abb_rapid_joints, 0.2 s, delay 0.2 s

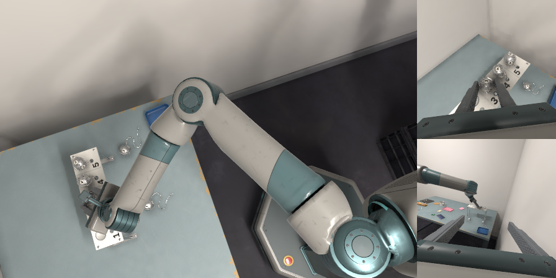R joints 61 21 -29 76 -68 85 -53, 686 -30 524, -14 95 -27, 99 14 -1, 128. L joints 83 14 116 105 -36 -67 -95, 446 762 199, 43 42 -80, 70 -72 0, 46. Torso joints 885. Camera 232 466 1349, 20 -9 -98, -42 -91 0
T_ROB_R: MoveAbsJ [61.3,21.3,-29.2,75.7,-68.0,85.2,-53.2], vmax, fine, tool0;
T_ROB_R: g_MoveTo 128.0;
T_ROB_L: MoveAbsJ [83.0,14.4,115.8,104.7,-36.1,-66.6,-94.9], vmax, fine, tool0;
T_ROB_L: g_MoveTo 45.5;
Set_torso [885.1];

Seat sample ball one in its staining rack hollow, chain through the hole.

T_ROB_L: MoveAbsJ [83.7,14.0,115.1,106.3,-36.6,-67.6,-95.2], vmax, fine, tool0;
